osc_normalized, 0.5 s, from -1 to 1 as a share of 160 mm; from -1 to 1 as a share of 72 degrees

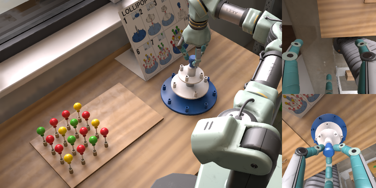R 227 -674 947, 0 0 -100, -100 7 0, 26, tips 0 -22 146, 18 10 146, -18 10 145. L 415 180 1103, 0 0 -100, 0 -100 0, 142, tips 0 82 147, 71 -41 147, -71 -41 147. Base. Camera 87 348 1887, 21 -64 -74, -95 -31 0

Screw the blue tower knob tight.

[0.001, 0.002, -0.002, 0.000, 0.001, -0.795, 0.84, 0.000, 0.000, 0.000, 0.000, 0.000, 0.000, 0.000, 0.000, 0.000, 0.000, 0.000, 0.000, 0.000, 0.000, 0.000, -1.00, 0.000, 0.000, 0.000, 0.000, 0.000, 0.000, 0.000, 0.000, 0.000, 0.000, 0.000, 0.000]
